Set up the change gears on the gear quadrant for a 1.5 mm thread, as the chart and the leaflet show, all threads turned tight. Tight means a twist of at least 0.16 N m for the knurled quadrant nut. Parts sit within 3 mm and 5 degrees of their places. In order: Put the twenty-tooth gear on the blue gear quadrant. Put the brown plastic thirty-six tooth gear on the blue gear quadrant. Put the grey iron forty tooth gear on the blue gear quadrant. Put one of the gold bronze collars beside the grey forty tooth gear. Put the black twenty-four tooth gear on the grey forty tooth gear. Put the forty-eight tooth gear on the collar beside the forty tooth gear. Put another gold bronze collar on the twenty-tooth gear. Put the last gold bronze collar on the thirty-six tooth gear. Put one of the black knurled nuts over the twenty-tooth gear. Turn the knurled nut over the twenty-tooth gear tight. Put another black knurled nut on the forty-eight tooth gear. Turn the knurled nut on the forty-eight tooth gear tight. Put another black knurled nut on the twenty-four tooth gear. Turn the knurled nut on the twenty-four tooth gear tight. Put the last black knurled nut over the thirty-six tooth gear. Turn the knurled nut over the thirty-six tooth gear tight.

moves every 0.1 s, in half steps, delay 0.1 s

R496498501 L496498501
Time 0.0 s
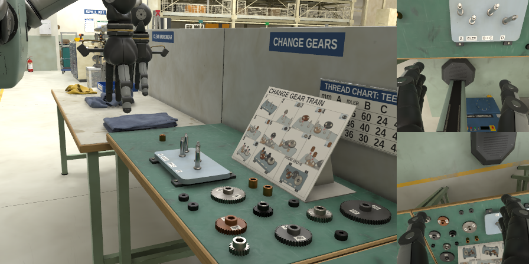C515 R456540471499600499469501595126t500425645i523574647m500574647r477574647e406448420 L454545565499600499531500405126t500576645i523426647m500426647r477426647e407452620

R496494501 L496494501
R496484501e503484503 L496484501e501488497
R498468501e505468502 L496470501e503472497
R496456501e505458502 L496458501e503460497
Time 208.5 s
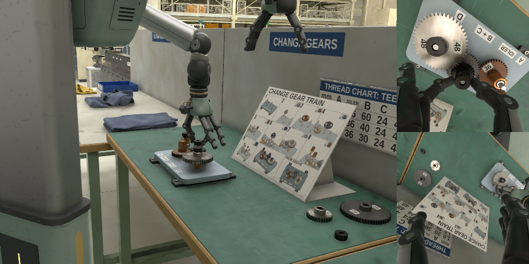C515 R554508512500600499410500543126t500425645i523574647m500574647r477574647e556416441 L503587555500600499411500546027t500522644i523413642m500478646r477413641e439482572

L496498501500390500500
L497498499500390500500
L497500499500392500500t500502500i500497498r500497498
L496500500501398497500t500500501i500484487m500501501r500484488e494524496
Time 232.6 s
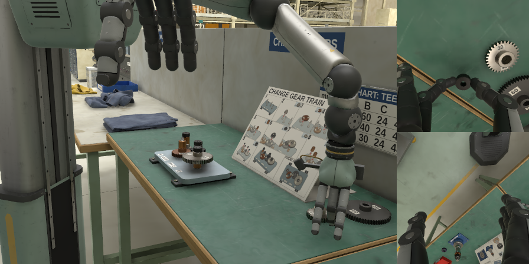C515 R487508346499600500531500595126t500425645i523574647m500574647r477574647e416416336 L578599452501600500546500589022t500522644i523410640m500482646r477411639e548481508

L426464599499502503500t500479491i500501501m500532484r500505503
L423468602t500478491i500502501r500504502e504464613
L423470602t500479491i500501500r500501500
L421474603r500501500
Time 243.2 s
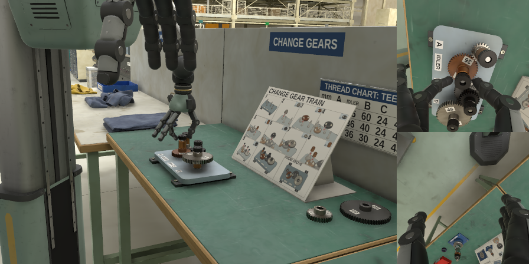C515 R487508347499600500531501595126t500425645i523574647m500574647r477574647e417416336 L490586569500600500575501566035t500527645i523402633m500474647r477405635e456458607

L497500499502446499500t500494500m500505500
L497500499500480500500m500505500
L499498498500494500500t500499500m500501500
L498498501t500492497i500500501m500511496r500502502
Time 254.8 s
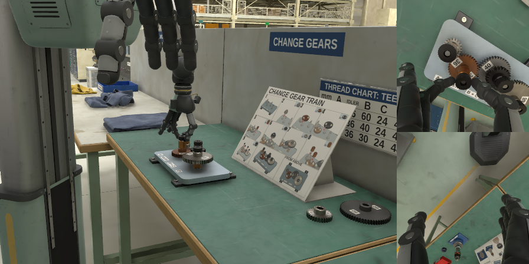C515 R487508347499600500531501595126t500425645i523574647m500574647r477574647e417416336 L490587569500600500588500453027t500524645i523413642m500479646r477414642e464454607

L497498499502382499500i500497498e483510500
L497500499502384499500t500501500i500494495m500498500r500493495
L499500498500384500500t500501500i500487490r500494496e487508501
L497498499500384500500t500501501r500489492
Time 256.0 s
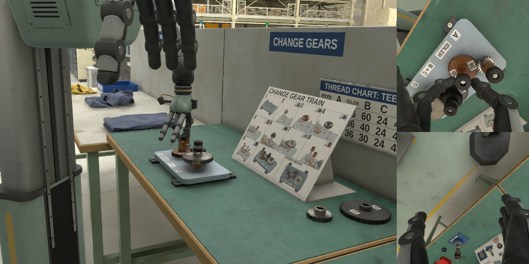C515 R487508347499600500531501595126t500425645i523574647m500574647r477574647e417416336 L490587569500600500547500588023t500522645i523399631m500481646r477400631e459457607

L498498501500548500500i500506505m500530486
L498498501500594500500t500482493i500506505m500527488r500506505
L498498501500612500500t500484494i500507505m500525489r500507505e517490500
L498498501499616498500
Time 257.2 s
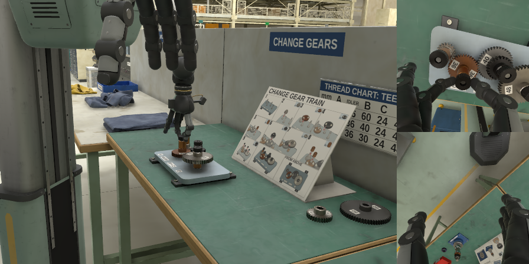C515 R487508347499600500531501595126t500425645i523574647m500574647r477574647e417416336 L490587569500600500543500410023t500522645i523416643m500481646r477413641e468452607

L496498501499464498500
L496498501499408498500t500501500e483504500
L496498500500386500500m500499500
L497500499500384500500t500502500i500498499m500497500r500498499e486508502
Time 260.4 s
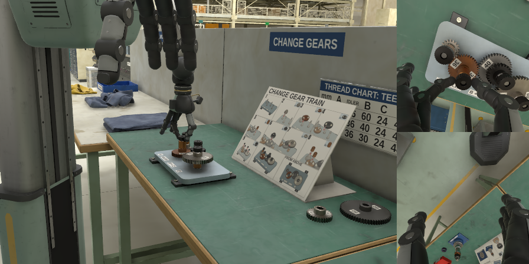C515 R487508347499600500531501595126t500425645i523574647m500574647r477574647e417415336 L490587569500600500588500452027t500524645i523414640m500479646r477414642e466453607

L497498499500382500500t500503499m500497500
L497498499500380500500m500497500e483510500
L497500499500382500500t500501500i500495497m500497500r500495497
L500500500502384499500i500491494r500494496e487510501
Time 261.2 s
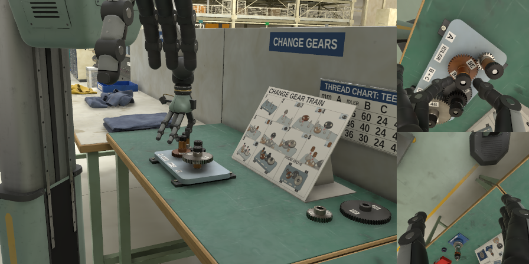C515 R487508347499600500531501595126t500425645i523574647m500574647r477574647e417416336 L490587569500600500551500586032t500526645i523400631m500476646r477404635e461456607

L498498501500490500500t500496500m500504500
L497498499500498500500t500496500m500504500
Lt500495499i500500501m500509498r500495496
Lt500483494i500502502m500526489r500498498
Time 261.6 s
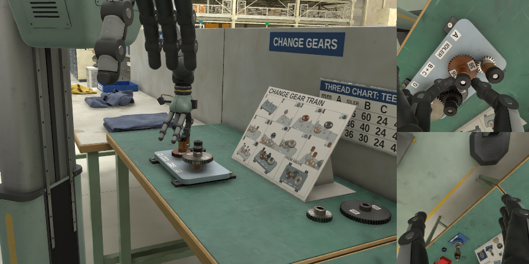C515 R487508347499600500531501595126t500425645i523574647m500574647r477574647e417416336 L490587569500600500546500589025t500523645i523398629m500480647r477402633e461456607

L498500501500508500500t500473487i500506505m500539477r500502501
L498500501500550500500t500475488i500506505m500535480r500506505e504500500
L498498501500594500500t500476490i500506505m500534483r500505504
L498498501499612498500t500478491i500506505m500532484r500504502e513490499
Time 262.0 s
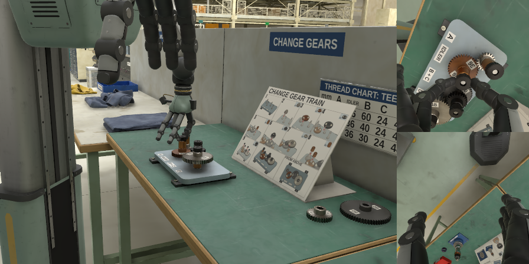C515 R487508347499600500531501595126t500425645i523574647m500574647r477574647e417415336 L490587569500600500575500566022t500521644i523403634m500481646r477407638e462455607

L498498501499618498500t500479492i500507505m500531485r500503502e508492499
L498498501500618500500i500507504
L498498501500618500500t500480492i500507504m500530486r500505503e511492500
L498498501500618500500i500507504m500529486r500504503
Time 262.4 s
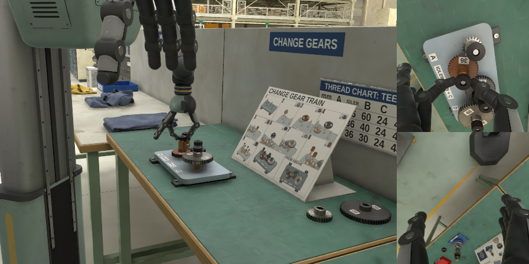C515 R487508347499600500531501595126t500425645i523574647m500574647r477574647e417416336 L490587569500600500596500473022t500521644i523413640m500481646r477412641e465454607

L498498501500618500500t500481493i500507504m500529487e504494500
L498498501500618500500i500507504m500528487r500502501
L498498501499612498500t500486495i500504502m500521491r500500499
L498498501499574498500t500495499i500499499m500508498r500499499
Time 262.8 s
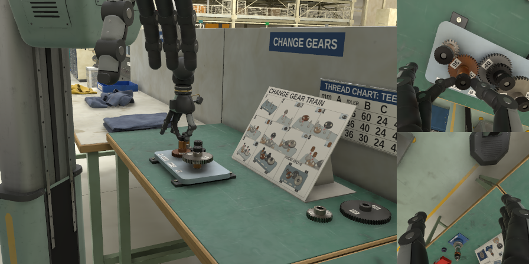C515 R487508347499600500531501595126t500425645i523574647m500574647r477574647e417416336 L490587569500600500551500414022t500521644i523419644m500481646r477415642e467452607

L498498501500526500500t500500499i500496498m500499500r500498499
L496498501500462500500t500501500r500500501e487504501
L496500501500410500500r500500501
L497500499500386500500t500501500m500500499
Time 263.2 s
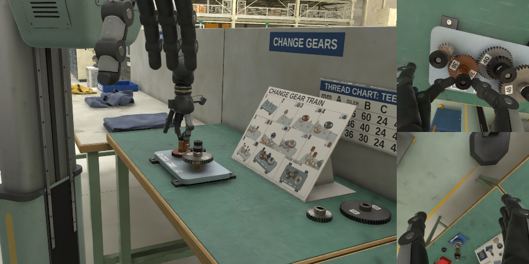C515 R487508347499600500531501595126t500425645i523574647m500574647r477574647e417416336 L490587569500600500575500434026t500524645i523415642m500479646r477414642e466453607

L497500499500382500500t500502500m500497500e486508502
L497498499500382500500t500503500m500497500
L498498501500384500500
L497500499500384500500t500501500i500496497m500498500r500496497e487506501
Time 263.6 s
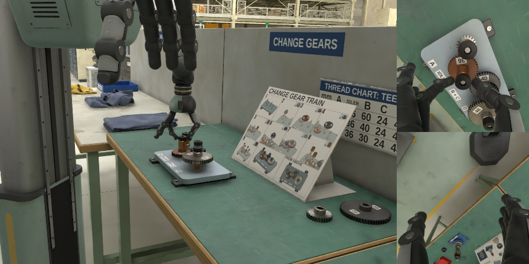C515 R487508347499600500531501595126t500425645i523574647m500574647r477574647e417416336 L490587569500600499598500517032t500526645i523415642m500477646r477413641e464454607

L499500498502382499500i500489493m500498500r500490493
L500498500502384499500i500487491r500490493e487508501
L498498501500390500500t500499500i500486490m500501500r500487490
L498500501500424500500t500495500m500504500
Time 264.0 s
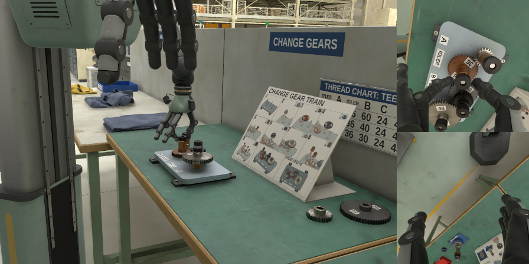C515 R487508347499600500531501595126t500425645i523574647m500574647r477574647e417415336 L490587569500600500554500584032t500526645i523400632m500476646r477401632e461455607

L496500500500464500500
L497498499500490500500m500504500
Lt500499500m500501500
Lt500489496i500501501m500517494r500501501
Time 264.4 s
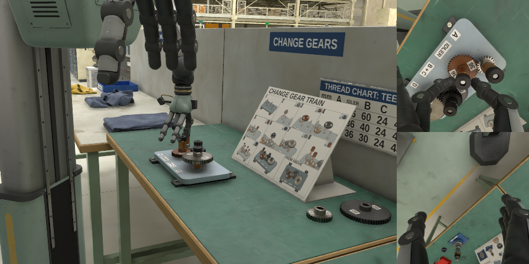C515 R487508347499600500531501595126t500425645i523574647m500574647r477574647e417416336 L490587569500600500547500588026t500523645i523398630m500479646r477398629e461456607

L498500501500508500500t500478491i500504504m500532485r500504504e511494500
L498500501500542500500t500473487i500507506m500537479r500508506e517492500
L498498501500580500500t500477489i500507506m500533482r500507506
L498498501500604500500t500477490i500507505m500532484r500506505
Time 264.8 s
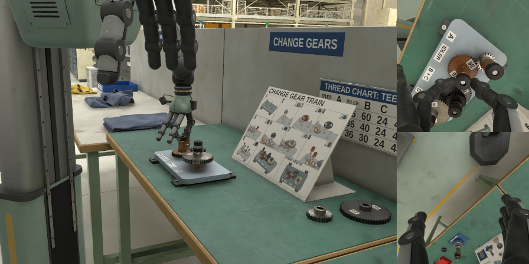C515 R487508347499600500531501595126t500425645i523574647m500574647r477574647e417416336 L490587569500600500578500562021t500520644i523404635m500481645r477404635e464454607

L496498501500614500500t500479491i500507505m500531485r500507505e513490499
L496498501500616500500t500479492m500530486r500506504
L496498501500616500500t500480492i500507504e506494500
L496498501500618500500m500529486r500504503
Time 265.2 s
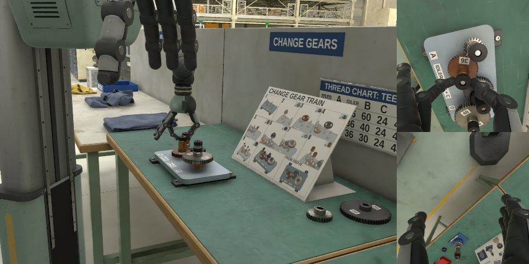C515 R487508347499600500531501595126t500425645i523574647m500574647r477574647e417416336 L490587569500600500600500490022t500521644i523411639m500481646r477411640e467453607

L496498501500616500500t500480492i500505503m500528487r500505503e506494500
L498498501498616501500t500481493i500506503m500527488r500504502
L499498503498616501500t500483493m500525489r500500499
L498498501499586498500t500492497i500501500m500512496r500497499e504498499
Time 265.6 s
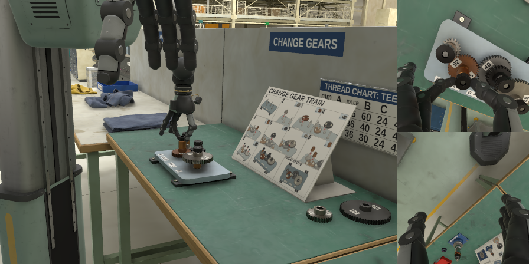C515 R487508347499600500531501595126t500425645i523574647m500574647r477574647e417416336 L490587569499600500556500417022t500521644i523418643m500481646r477415642e470452607

L498498501499542498500t500500499i500496498m500500501r500499500
L498498501500480500500t500501500i500496498m500499500
L496500501500422500500r500500501
L498500501500392500500t500500499m500499499e486508502
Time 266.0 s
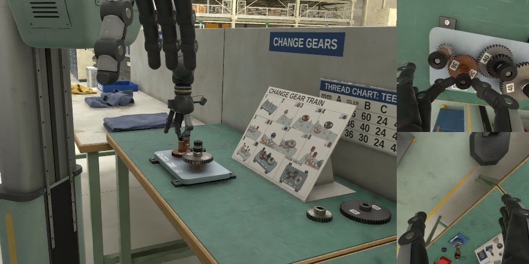C515 R487508347499600500531501595126t500425645i523574647m500574647r477574647e417416336 L489587569500600499571500430026t500524645i523415642m500479646r477413641e469452607

L498498501500382500500t500501500m500499500
L498498501502382499500t500502500m500497500
L497500499502382499500t500502500e492506501
L499500498500384500500
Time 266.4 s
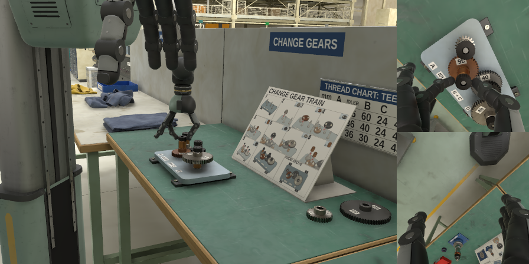C515 R487508347499600500531501595126t500425645i523574647m500574647r477574647e417416336 L490587569500600500600500499030t500525644i523415642m500477646r477414642e467453607

L497498499500382500500t500501500i500494496r500495497e487506501
L497498499500382500500t500501500i500489492m500499500r500493495
L499500498500386500500t500501501i500484488m500499501r500484488e486508502
L498500501500414500500t500497501m500503501
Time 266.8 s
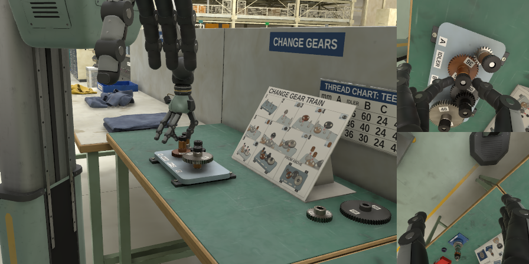C515 R487508347499600500531501595126t500425645i523574647m500574647r477574647e417416336 L490587569500600500564500577032t500526644i523405635m500476646r477407637e464454607

L498498501500456500500t500496500i500492494
L496498501500484500500t500495500m500505500
Lt500495499i500499500m500508498r500498498
Lt500487495i500505504m500520492r500501501
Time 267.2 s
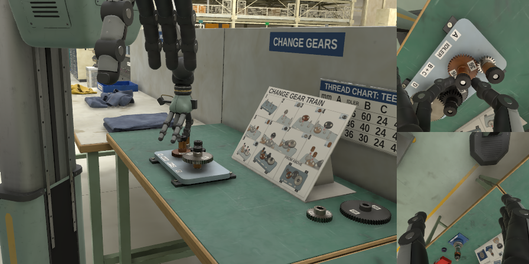C515 R487508347499600500531501595126t500425645i523574647m500574647r477574647e417416336 L490587569500600499547500588024t500522645i523397629m500480647r477400631e463454607

L497500499500500500500t500481492i500506505m500529486r500504504
Lt500483493i500509507m500525488r500507505
L498498501500502500500t500483494i500506504m500525490r500507506
L498498501500536500500i500503502r500507505
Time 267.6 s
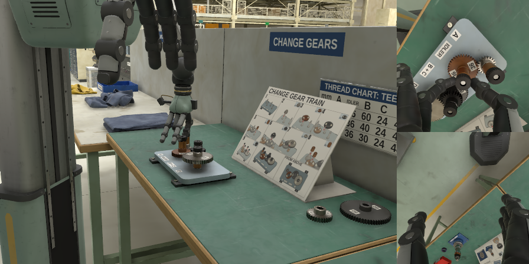C515 R487508347499600500531501595126t500425645i523574647m500574647r477574647e417416336 L490587569500600499547501588022t500521644i523410639m500481646r477406636e463455607

L498498501500582500500i500501500m500525489r500507504e506498500
L498498501500610500500t500484494m500525489r500506504
L498498501499616498500t500485494m500523490r500506503
L498498501499618498500t500486495i500497498m500522491r500506503e510496498
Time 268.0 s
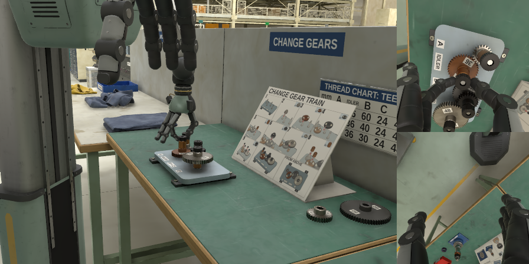C515 R487508347499600500531501595126t500425645i523574647m500574647r477574647e417416336 L490587569500600499597500524022t500521644i523415643m500481646r477415642e466453607

L498498501500618500500m500521491
L498498501500616500500r500505502
L496500501500618500500m500521492r500505502e506498500
L496498501499616498500t500487496
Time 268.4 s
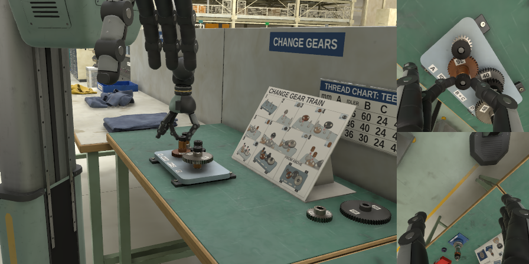C515 R487508347499600500531501595126t500425645i523574647m500574647r477574647e417416336 L490587569500600500586500448022t500521644i523415643m500481646r477420644e468453607

L498498501499616498500t500488496i500496497m500518493
L498500501500588500500t500494498i500498499m500509497r500499500
L498498501500542500500t500499500i500499500m500499500r500498499
L498498501500482500500t500500499e494502500
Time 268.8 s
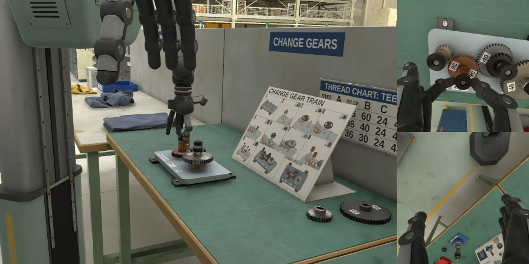C515 R487508347499600500531501595126t500425645i523574647m500574647r477574647e417416336 L490587569500600500540500408024t500522645i523415642m500481646r477421644e470451607

L496500501500426500500t500501500m500499500
L496500501500396500500i500501500e492504501
L498500501500388500500t500501500i500499499m500498500r500497499
L497500499502390499500t500503500i500498499m500496500e490506502
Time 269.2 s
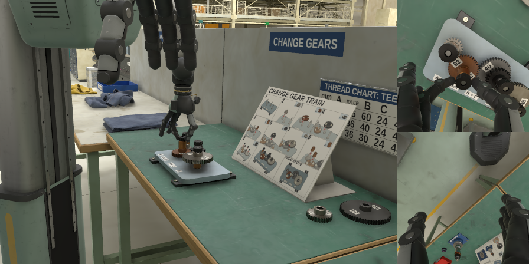C515 R487508347499600500531501595126t500425645i523574647m500574647r477574647e417416336 L490587569500600500588500453027t500524645i523416642m500479647r477419644e468452607

L497500499502390499500
L500500500500390500500t500503500e486508502
L497500499500388500500t500499500i500489492m500501500r500480486
L497498499500420500500t500495500i500485488m500505500
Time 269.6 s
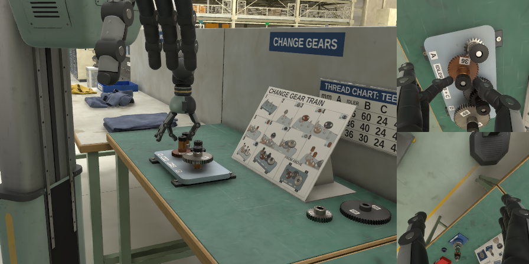C515 R487508347499600500531501595126t500425645i523574647m500574647r477574647e417416336 L490588569500600500594500535033t500527645i523411640m500476647r477413641e466454607

L496498500500460500500t500491500m500508500
L498500501500484500500t500489500m500510500
Lt500495498m500507497r500499499
Lt500484493i500499499m500525488r500504504
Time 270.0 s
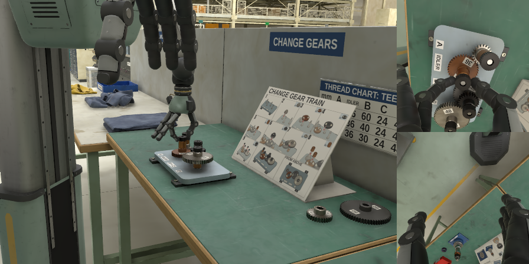C515 R487508347499600500531501595126t500425645i523574647m500574647r477574647e417416336 L490587569500600500585500552024t500522645i523401633m500480647r477398630e466454607

L497500499t500473486i500502502m500541475r500506505
Lt500469483i500505504m500544471r500506505
L498498501500536500500t500468483i500506504m500545471r500506505
L498498501500582500500i500506504r500506505e504496500
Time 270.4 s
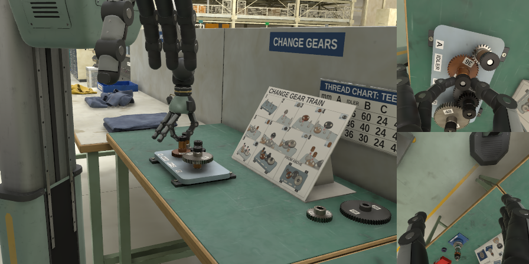C515 R487508347499600500531501595126t500425645i523574647m500574647r477574647e417416336 L490588569500600500590501543021t500520644i523406637m500481646r477404635e467454607

L497498499499608498500i500505504r500507505
L496498501499618498500i500507504e508492499
L496496501500618500500
L496498501500616500500i500504502r500504502e506494500
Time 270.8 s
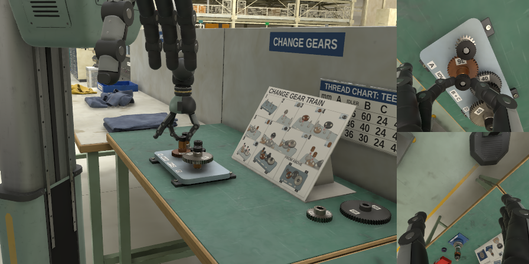C515 R487508347499600500531501595126t500425645i523574647m500574647r477574647e417416336 L490588569500600500587500451021t500520644i523415642m500482646r477411640e469453607

L496498501500582500500t500469484i500504502r500504503
L496496501500536500500i500505502r500505503
hold
L496498500i500504502r500500499
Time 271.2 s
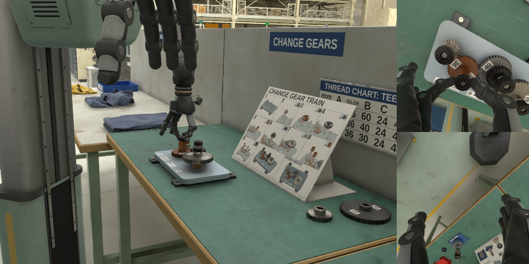C515 R487508347499600500531501595126t500425645i523574647m500574647r477574647e417416336 L490588569500600500571500430021t500520644i523420644m500482646r477416643e469452607

Li500503501r500500499
L496498500499524498500r500502501
L496498501499558498500r500505502
L496496501500554500500e497500499
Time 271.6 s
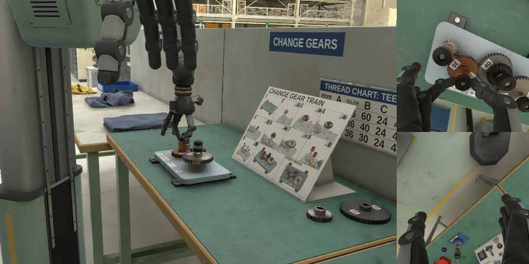C515 R487508347499600500531501595126t500425645i523574647m500574647r477574647e417416336 L490588569500600500556500417021t500520644i523423645m500481646r477418643e470452607

L496498501500526500500
Lr500502501
hold
hold
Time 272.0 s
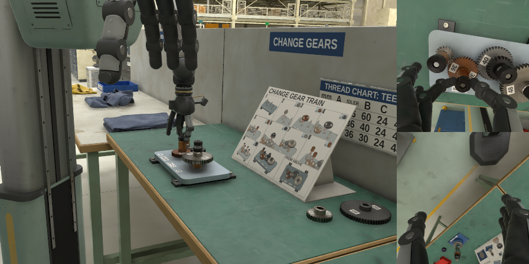C515 R487508347499600500531501595126t500425645i523574647m500574647r477574647e416416336 L491588570501600500546500411020t500520644i523423645m500483646r477422645e469452607

L490498497501512502500
L490498497501526502500
L490498497498524501500
hold
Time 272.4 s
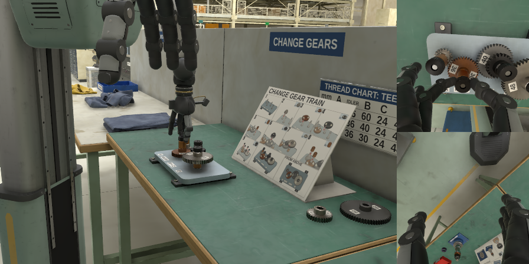C515 R487508347499600500531501595126t500425645i523574647m500574647r477574647e416416336 L491588570501600500535500406020t500520644i523423645m500483646r477422645e470452607

hold
L488496496501498502500t500472486m500540476
L488494496501494502500t500487495m500520492
Lt500501500m500501500
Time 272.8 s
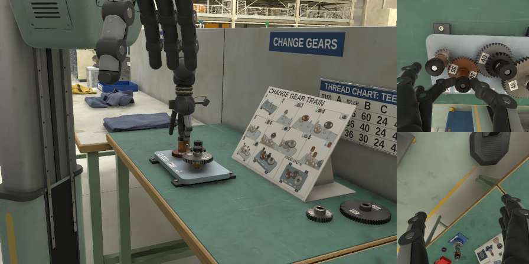C515 R487508347499600500531501595126t500425645i523574647m500574647r477574647e416416336 L491588570500600500537500407021t500521644i523423645m500482646r477422645e470452607

L488490498498500501500m500499500
L488476498
L493460499t500499499m500500499
L503444507t500500499i500498499m500499499r500498499
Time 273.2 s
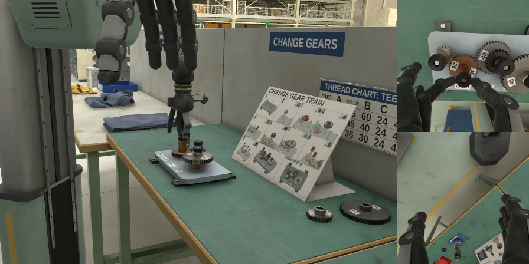C515 R487508347499600500531501595126t500425645i523574647m500574647r477574647e416416336 L489583570500600500537500407024t500523644i523423645m500481646r477422645e466448606

L512432519t500505500i500490495m500494500r500490495e442456491
L516428530t500509501i500483491m500490501r500486492
L519428537m500491501r500486492
L517438536i500488492r500487491
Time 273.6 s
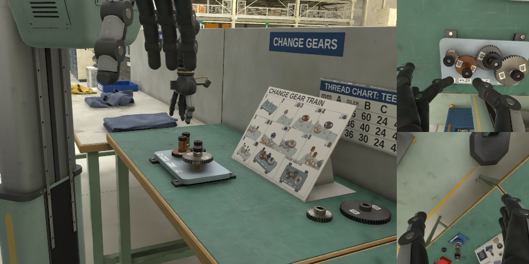C515 R487508347499600500531501595126t500425645i523574647m500574647r477574647e417416336 L493568576500600500537500407038t500529645i523408638m500473646r477410638e454438603

L514454529i500490492m500497500r500489492
L510470520r500492493
L505482513i500495496r500495496
Li500497498
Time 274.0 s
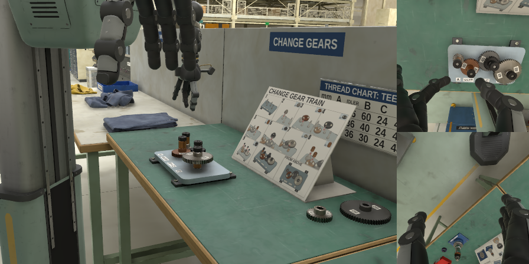C515 R487508347499600500531501595126t500425645i523574647m500574647r477574647e417416336 L495560580500600500537500407043t500531645i523399630m500470646r477399630e450433601

L501498502
hold
hold
hold
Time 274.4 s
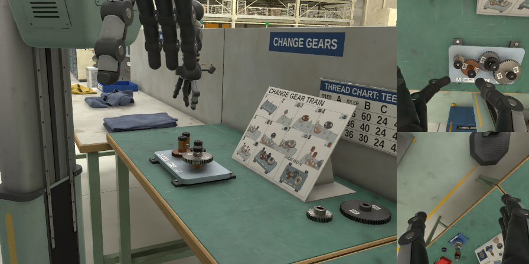C515 R487508347499600500531501595126t500425645i523574647m500574647r477574647e417416336 L496560581500600500537500407043t500531645i523398630m500470646r477398629e450433601

hold
hold
hold
L497500499
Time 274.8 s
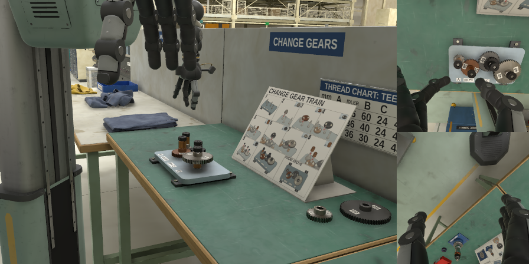C515 R487508347499600500531501595126t500425645i523574647m500574647r477574647e417416336 L496560581500600500537500407043t500531645i523398630m500470646r477398629e450433601

hold
hold
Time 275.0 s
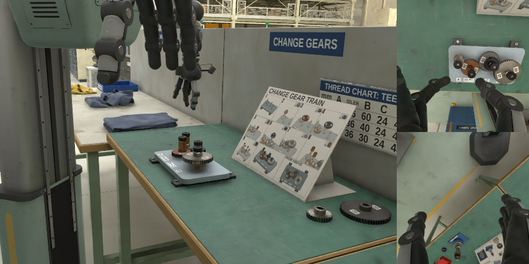C515 R487508347499600500531501595126t500425645i523574647m500574647r477574647e417416336 L496560580500600500537500407043t500531645i523398630m500470646r477398629e451433601

hold
hold
hold
hold
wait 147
done
